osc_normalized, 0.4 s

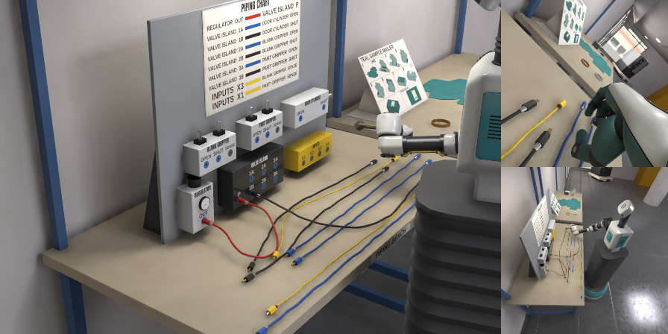R 297 -629 75, -9 -33 -94, -6 -94 34, 12, tips 18 28 107, 17 66 108, 6 44 74, -10 41 66, -21 39 60. Base. Camera 9 1554 963, 32 -86 -40, -94 -35 -1

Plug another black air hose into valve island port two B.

[0.109, -0.045, -0.043, -0.028, 0.268, 0.375, 0.74, 0.000, 0.000, 0.000, 0.000, 0.000, 0.000, 0.000, 0.000, 0.000, 0.000, 0.000, 0.000, 0.000, 0.000, 0.000, 0.000, 0.000, 0.000]
